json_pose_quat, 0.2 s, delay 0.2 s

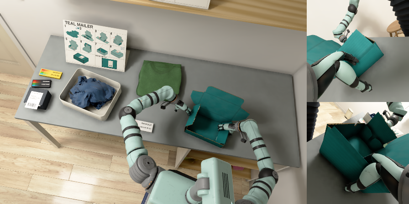R 548 -119 19, 0 0 -100, 2 100 -1, 57, tips 14 0 105, 18 70 106, 3 70 105. L 536 171 80, 1 -18 -98, -3 98 -18, 71, tips 13 2 104, 18 -81 105, 3 -82 105. Base. Camera -124 168 1496, 41 13 -90, 39 -92 5
{"right": {"position": [0.548, -0.119, 0.019], "rotation": [0.002, -0.010, -1.000, 0.003], "gripper": 0.057, "thumb": [0.014, 0.000, 0.105], "index": [0.018, 0.070, 0.106], "middle": [0.003, 0.070, 0.105]}, "left": {"position": [0.536, 0.171, 0.080], "rotation": [0.001, -0.016, 0.996, -0.089], "gripper": 0.071, "thumb": [0.013, 0.002, 0.104], "index": [0.018, -0.081, 0.105], "middle": [0.003, -0.082, 0.105]}, "base": [0.000, 0.000, 0.000]}

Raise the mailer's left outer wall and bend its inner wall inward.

{"right": {"position": [0.548, -0.121, 0.009], "rotation": [0.002, -0.010, -1.000, 0.004], "gripper": 0.039, "thumb": [0.013, 0.011, 0.105], "index": [0.017, 0.059, 0.105], "middle": [0.003, 0.063, 0.104]}, "left": {"position": [0.536, 0.170, 0.079], "rotation": [0.000, -0.016, 0.996, -0.088], "thumb": [0.013, 0.002, 0.105], "middle": [0.004, -0.082, 0.105]}}
